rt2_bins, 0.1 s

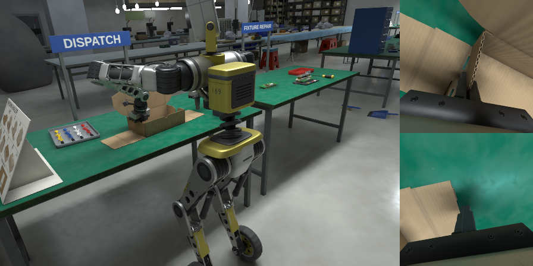R 480 -307 27, 0 -2 -100, 4 -100 2, 0. L 464 144 17, 26 8 -96, 28 -96 0, 3. Base. Camera -732 777 552, 68 -61 -40, -68 -73 -4

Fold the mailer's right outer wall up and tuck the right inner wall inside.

0 128 128 128 128 128 128 255 128 128 128 128 128 128 245 128 128 128
